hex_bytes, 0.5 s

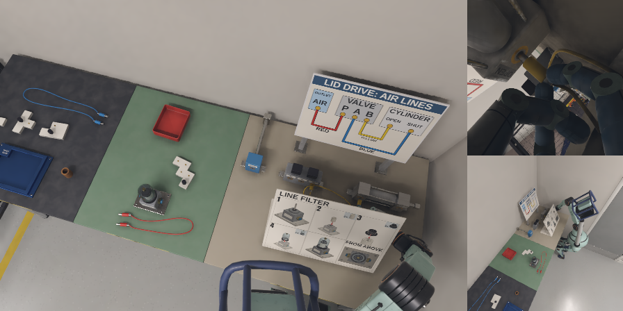R 480 1358 346, -54 38 75, -72 24 -65, 16, tips 0 28 101, 11 4 145, -7 3 143. Base. Camera 1408, 0 92 38, 100 0 0

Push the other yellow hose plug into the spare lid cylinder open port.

7F470086A800800800F418008008008008008008008008007FC8027FF
